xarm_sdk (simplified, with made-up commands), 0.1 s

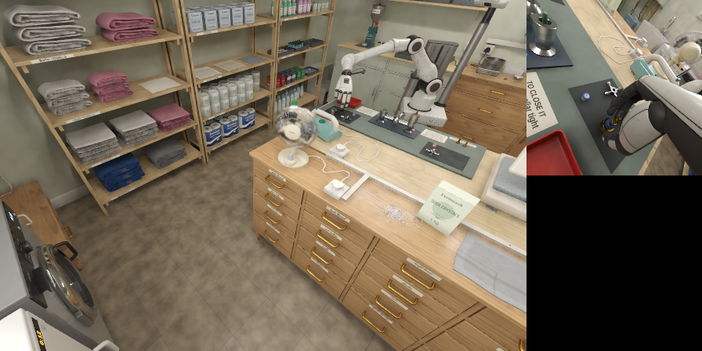R 469 -536 916, 0 -1 -100, 98 20 0, 37, tips 21 37 177, 34 95 178, 9 95 178, -14 60 80, -32 60 73. Base. Camera 2167 -426 1662, -69 -29 -66, -40 91 2
arm.set_servo_cartesian([468.9, -535.9, 916.4, -179.9, 0.3, 101.4])
arm.set_gripper_position(232)
arm.move_thumb(21.1, 36.6, 176.8)
arm.move_index(33.7, 94.9, 177.9)
arm.move_middle(9.0, 95.2, 177.8)
arm.move_ring(-13.9, 60.5, 80.2)
arm.move_little(-31.7, 59.5, 73.0)
base.move(0.0, 0.0, 0.0)

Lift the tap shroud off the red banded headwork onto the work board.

arm.set_servo_cartesian([469.4, -534.9, 948.4, -179.9, 0.4, 101.4])
arm.set_gripper_position(401)
arm.move_thumb(21.2, 21.6, 176.8)
arm.move_index(33.7, 110.9, 177.9)
arm.move_middle(9.0, 111.2, 177.8)
arm.move_ring(-13.9, 58.5, 86.2)
arm.move_little(-30.7, 56.5, 82.0)
base.move(-0.1, 0.0, 0.0)
